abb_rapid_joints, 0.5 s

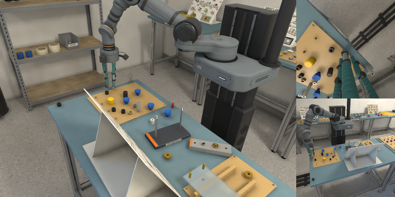R joints 40 18 56 93 -9 36 -67, 400 -445 48, 0 0 -100, 0 -100 0, 33. Torso joints 870. Base. Camera 890 628 678, -48 -69 -54, -83 56 2
MoveAbsJ [39.5,18.2,55.7,93.0,-9.1,36.3,-67.1], vmax, fine, tool0;
g_MoveTo 32.6;
Set_torso [870.5];
Set_base [0.0,0.0,0.0];

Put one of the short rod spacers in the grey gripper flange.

MoveAbsJ [39.4,18.5,59.7,92.4,-8.0,32.3,-66.3], vmax, fine, tool0;
Set_base [-0.1,-0.2,0.0];
